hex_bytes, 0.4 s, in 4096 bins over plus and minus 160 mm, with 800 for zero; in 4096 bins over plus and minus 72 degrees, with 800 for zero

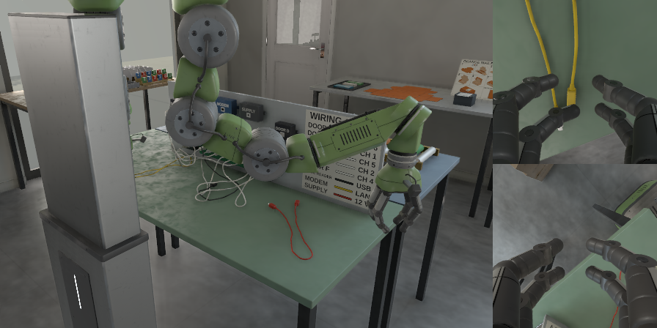R 338 479 820, 0 100 0, -100 0 -9, 24, tips 19 -20 147, 18 20 147, -18 20 147, -18 -20 147. L -477 622 1478, 0 100 -1, 33 -1 -95, 36, tips 18 26 147, 18 -26 146, -18 -1 142, -18 33 146. Base. Camera 665, 0 37 93, 100 0 0

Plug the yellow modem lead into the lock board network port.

7FC7FC802800800800CEF80080080080080080080080080080080080080C7ED807802809800B65800800800800800800800800800800800800800800800
